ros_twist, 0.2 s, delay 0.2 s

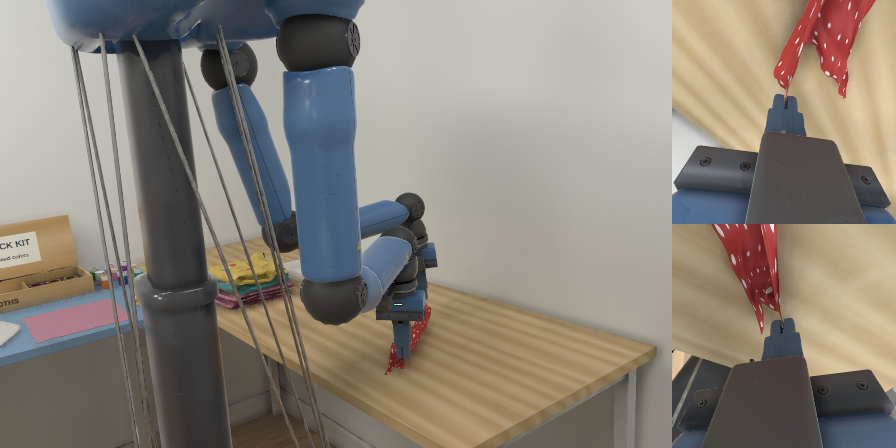R 313 -15 848, 0 -1 -100, 75 -66 0, 2. L 513 212 869, 13 2 -99, -83 54 -10, 2. Base. Camera -304 -1041 1368, 42 88 -20, 89 -44 -7

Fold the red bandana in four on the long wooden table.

right_twist: {linear: {x: -0.026, y: 0.014, z: -0.011}, angular: {x: 0.03, y: 0.02, z: 0.08}}
right_gripper: {position: 0.001}
left_twist: {linear: {x: -0.052, y: 0.036, z: -0.024}, angular: {x: -0.05, y: 0.00, z: 0.27}}
left_gripper: {position: 0.000}
cmd_vel: {linear: {x: 0.000, y: 0.000}, angular: {z: 0.00}}
